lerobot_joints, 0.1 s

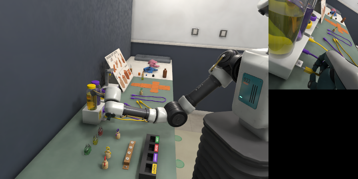R joints 39 7 69 -34 -107 106, 530 -403 31, 16 -8 -98, -44 -90 0, 0, tips 18 36 106, 19 54 107, 7 45 63, -10 43 56, -22 42 51. Torso joints 299. Base. Camera 632 513 573, -22 -90 -37, -97 22 5
{"j1.pos": 39.1, "j2.pos": 7.0, "j3.pos": 68.6, "j4.pos": -33.9, "j5.pos": -107.3, "j6.pos": 106.1, "grip.pos": 0, "thumb_x.pos": 17.7, "thumb_y.pos": 36.5, "thumb_z.pos": 105.9, "index_x.pos": 19.4, "index_y.pos": 53.7, "index_z.pos": 107.5, "middle_x.pos": 6.6, "middle_y.pos": 44.9, "middle_z.pos": 63.1, "ring_x.pos": -9.9, "ring_y.pos": 43.0, "ring_z.pos": 55.9, "little_x.pos": -22.1, "little_y.pos": 42.3, "little_z.pos": 50.8, "t1.pos": 299.2, "forward.pos": 0.0, "left.pos": 0.0, "turn_left.pos": 0.0}

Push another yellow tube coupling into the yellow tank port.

{"j1.pos": 41.1, "j2.pos": 7.1, "j3.pos": 64.7, "j4.pos": -33.6, "j5.pos": -106.0, "j6.pos": 106.9, "grip.pos": 0, "thumb_x.pos": 18.7, "thumb_y.pos": 47.8, "thumb_z.pos": 99.8, "index_x.pos": 21.2, "index_y.pos": 43.4, "index_z.pos": 101.3, "middle_x.pos": 6.6, "middle_y.pos": 45.0, "middle_z.pos": 63.7, "ring_x.pos": -10.1, "ring_y.pos": 42.5, "ring_z.pos": 56.2, "little_x.pos": -21.5, "little_y.pos": 41.8, "little_z.pos": 51.1, "t1.pos": 299.2, "forward.pos": 0.0, "left.pos": 0.0, "turn_left.pos": 0.0}
